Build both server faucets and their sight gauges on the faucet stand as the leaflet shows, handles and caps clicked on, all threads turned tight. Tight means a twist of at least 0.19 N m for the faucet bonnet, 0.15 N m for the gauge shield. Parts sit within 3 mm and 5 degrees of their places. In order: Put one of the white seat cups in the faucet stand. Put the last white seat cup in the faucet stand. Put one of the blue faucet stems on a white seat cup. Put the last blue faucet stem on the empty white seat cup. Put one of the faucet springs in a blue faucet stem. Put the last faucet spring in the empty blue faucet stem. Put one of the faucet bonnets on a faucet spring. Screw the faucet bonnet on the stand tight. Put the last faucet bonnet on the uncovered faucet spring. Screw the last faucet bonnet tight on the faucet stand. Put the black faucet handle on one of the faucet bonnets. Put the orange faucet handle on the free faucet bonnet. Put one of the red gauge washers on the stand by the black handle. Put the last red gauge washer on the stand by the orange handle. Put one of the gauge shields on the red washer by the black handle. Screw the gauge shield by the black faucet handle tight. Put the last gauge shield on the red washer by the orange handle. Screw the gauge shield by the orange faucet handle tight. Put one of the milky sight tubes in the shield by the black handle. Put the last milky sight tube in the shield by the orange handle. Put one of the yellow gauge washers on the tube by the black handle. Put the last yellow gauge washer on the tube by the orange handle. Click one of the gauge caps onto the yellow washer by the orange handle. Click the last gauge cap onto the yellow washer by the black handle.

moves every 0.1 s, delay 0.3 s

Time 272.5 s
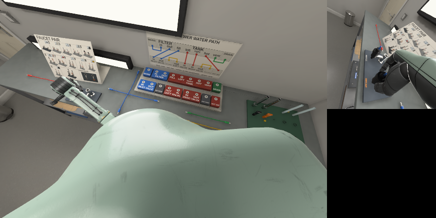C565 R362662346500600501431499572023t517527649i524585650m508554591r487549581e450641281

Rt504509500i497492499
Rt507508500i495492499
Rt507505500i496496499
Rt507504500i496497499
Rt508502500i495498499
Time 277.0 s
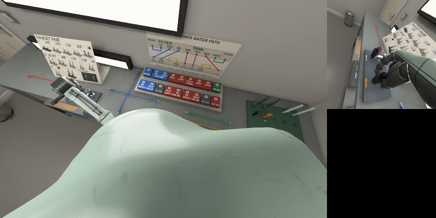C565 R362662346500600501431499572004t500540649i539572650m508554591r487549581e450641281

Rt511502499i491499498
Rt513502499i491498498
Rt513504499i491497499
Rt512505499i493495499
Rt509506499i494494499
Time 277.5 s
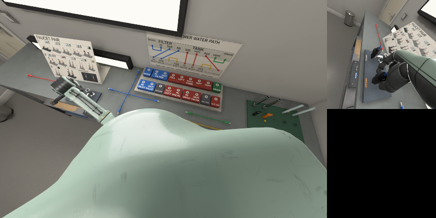C565 R362662346500600501431499572012t506534649i532577650m508554591r487549581e450641281

Rt504498500i497502500
Rt502495500i499505500
Rt499495500i501504500
Rt492498500i507502500
Rt485503500i515497500
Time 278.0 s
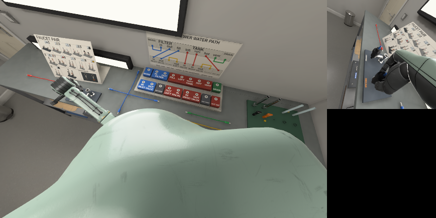C565 R362662346500600501431499572018t519531649i520582651m508554591r487549581e450641281

Rt481509500i518492500
Rt486511499i514490499
Rt494510499i505491499
Rt503509500i498492499
Rt506508500i495492499
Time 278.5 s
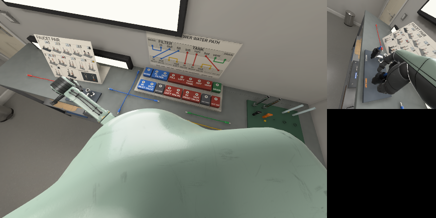C565 R362662346500600501431499572019t504530649i536582651m508554591r487549581e450641281

Rt507505500i496495499
Rt507504500i496497499
Rt508502500i495498499
Rt510502500i494499499
Rt511502499i492499498
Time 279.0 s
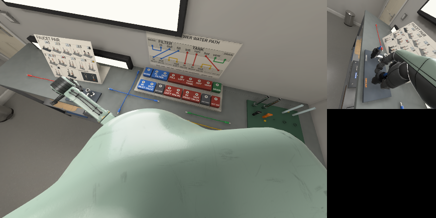C565 R362662346500600501431499572004t500540649i539572650m508554591r487549581e450641281

Rt512502499i491498499
Rt513503499i491497499
Rt512504499i492496499
Rt511506498i494495498
Rt505499500i496501500
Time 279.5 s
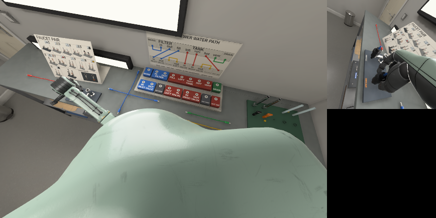C565 R362662346500600501431499572013t508534649i530579650m508554591r487549581e450641281

Rt503496500i498504500
Rt501495500i499505500
Rt496497500i504503500
Rt487501500i512499500
Rt481507500i518493500
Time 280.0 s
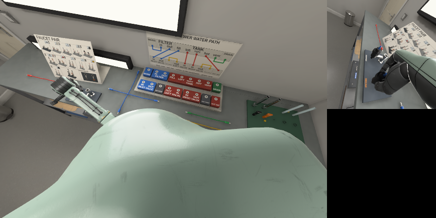C565 R362662346500600501431499572019t519530649i521583651m508554591r487549581e450641281

Rt483510500i517490500
Rt491510499i509491499
Rt500509500i500492499
Rt505509500i495492499
Rt507508500i495492499
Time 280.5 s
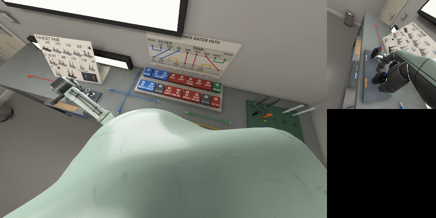C565 R362662346500600501431499572015t500532649i539580651m508554591r487549581e450641281

Rt507505500i496496499
Rt508503500i496497499
Rt509502500i494498499
Rt511502499i493499498
Rt512502499i491499498
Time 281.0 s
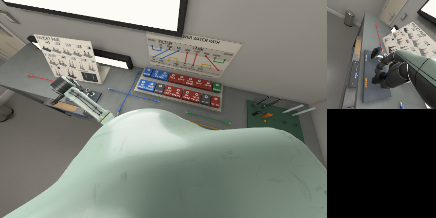C565 R362662346500600501431499572004t500540649i539572651m508554591r487549581e450641281

Rt513503498i491498498
Rt512504499i491496499
Rt511505499i493495499
Rt509506499i495494499
Rt504497500i498502500
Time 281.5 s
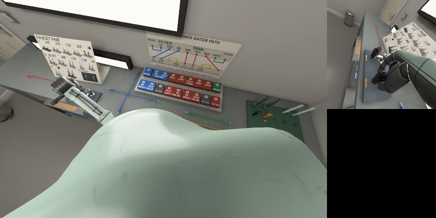C565 R362662346500600501431499572014t510533649i529579650m508554591r487549581e450641281

Rt502495500i500505500
Rt498496500i502504500
Rt491499500i509501500
Rt483504500i515496500
Rt481509500i518491500
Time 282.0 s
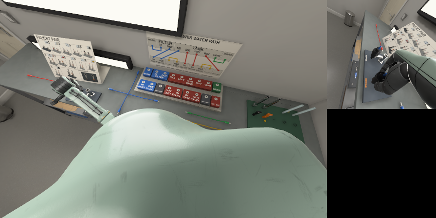C565 R362662346500600501431499572020t520529649i521583651m508554591r487549581e450641281

Rt487510499i512490499
Rt497510499i504491499
Rt504509500i497492499
Rt506508500i494492499
Rt507505500i496496499
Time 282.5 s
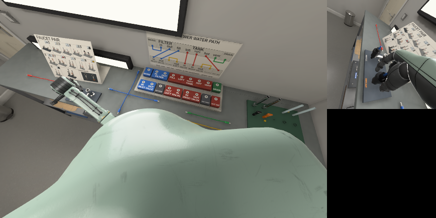C565 R362662346500600501431499572012t498534649i541577651m508554591r487549581e450641281

Rt507504500i496497499
Rt508502500i495498499
Rt510502500i493499499
Rt512502499i492499498
Rt513502499i491498498
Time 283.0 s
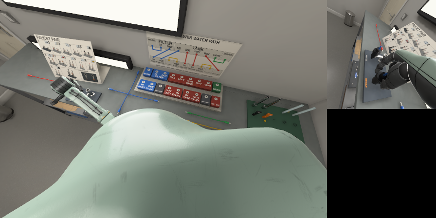C565 R362662346500600501431499572005t501539649i538572650m508554591r487549581e450641281

Rt513503498i491497498
Rt512505499i492496499
Rt509506499i494494499
Rt504499500i496501500
Rt502496500i499504500
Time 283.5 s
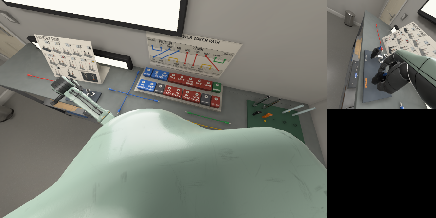C565 R362662346500600501431499572016t512532649i527580650m508554591r487549581e450641281

Rt501495500i501505500
Rt494497500i506503500
Rt486502500i513498500
Rt481508500i518492500
Rt484510499i516490499
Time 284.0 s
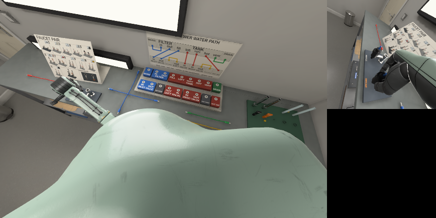C565 R362662346500600501431499572022t519528649i521585651m508554591r487549581e450641281

Rt492510499i507491499
Rt501509500i499492499
Rt506509500i495492499
Rt507505500i495494499
Rt507504500i496496499
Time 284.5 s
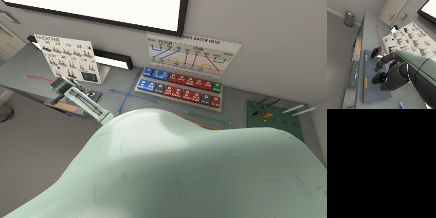C565 R362662346500600501431499572009t498536649i542576650m508554591r487549581e450641281

Rt507502500i495497499
Rt509502500i494499499
Rt511502499i492499498
Rt513502499i492499498
Rt513503499i491498499
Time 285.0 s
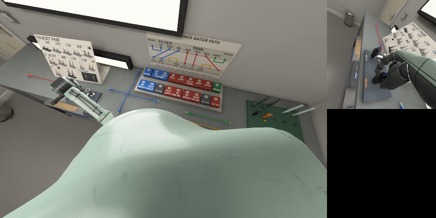C565 R362662346500600501431499572006t501538649i538573650m508554591r487549581e450641281

Rt512504499i491496499
Rt511506499i493495499
Rt506499500i496501500
Rt503497500i498503500
Rt501495500i499505500
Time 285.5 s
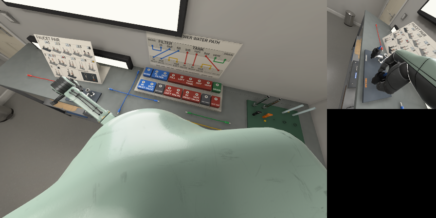C565 R362662346500600501431499572016t514532649i525581651m508554591r487549581e450641281

Rt497496500i503503500
Rt489500500i510500500
Rt482506500i517494500
Rt482510499i518491499
Rt489510499i511490499
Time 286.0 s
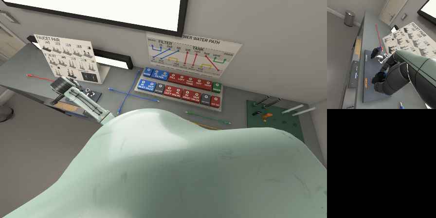C565 R362662346500600501431499572024t519527649i521586651m508554591r487549581e450641281

Rt498509499i502492499
Rt505509500i496492499
Rt507508500i495492499
Rt507504501i496496500
Rt507503500i495497499
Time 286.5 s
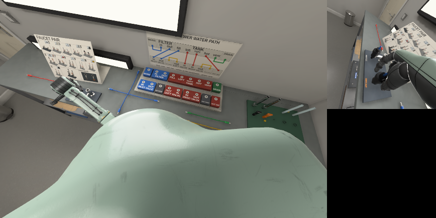C565 R362662346500600501431499572007t498538648i542574650m508554591r487549581e450641281

Rt509502500i494498499
Rt510502499i493499498
Rt512502499i492499498
Rt513503499i491498499
Rt513504499i491497499
